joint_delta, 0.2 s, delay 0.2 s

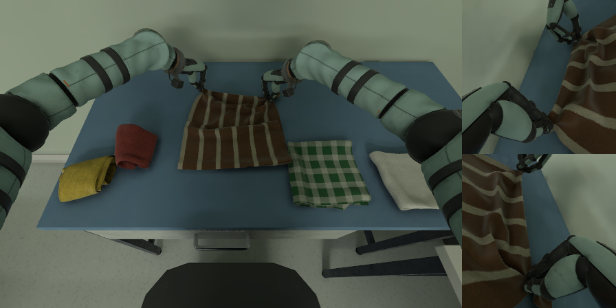R joints 74 38 -59 62 93 -57 5, 672 -120 814, 0 0 -100, 73 68 0, 0, tips 13 30 105, 18 41 105, 5 43 106. L joints 79 40 -65 63 98 -51 4, 677 94 846, 5 -5 -100, -71 71 -7, 0, tips 11 -38 103, 17 -36 103, 3 -41 106. Torso joints 194. Base. Head 0 48. Camera 167 0 1298, 52 0 -86, 0 -100 0

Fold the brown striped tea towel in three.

R496518502534489504525500t504533483i497480489m499489494 L500501500503499500502500t505474486i497515491m501513492 B500500500 E500499
